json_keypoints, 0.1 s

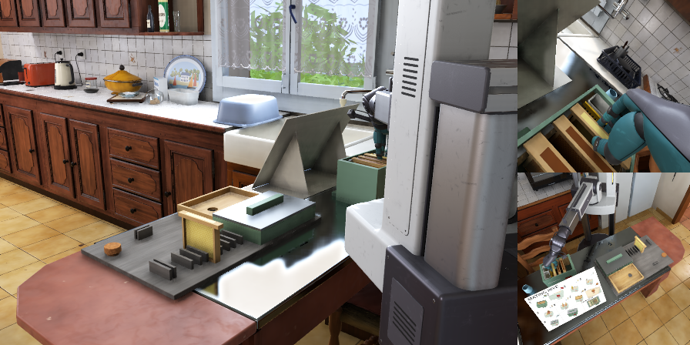R 741 -167 135, 4 -2 -100, 67 -74 4, 13, tips 15 31 122, 21 60 122, 4 57 123, -12 55 119, -28 56 107. Base. Camera -692 563 550, 93 -21 -29, -22 -98 0
{"arm": {"points": [736.0, -164.4, 254.4, 730.3, -154.7, 133.8, 752.3, -178.7, 135.3], "thumb": [15.1, 31.3, 122.0], "index": [21.2, 60.4, 122.4], "middle": [3.8, 57.3, 123.2], "ring": [-12.0, 55.2, 119.3], "little": [-28.1, 55.5, 107.3]}, "base": [0.0, 0.0, 0.000]}

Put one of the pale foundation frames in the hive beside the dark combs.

{"arm": {"points": [736.0, -164.3, 254.5, 734.6, -159.3, 134.2, 748.1, -174.1, 135.1], "thumb": [13.6, 40.3, 117.5], "index": [21.0, 58.4, 121.9], "middle": [4.3, 53.8, 120.7], "ring": [-11.5, 56.6, 119.2], "little": [-28.1, 57.5, 107.4]}}
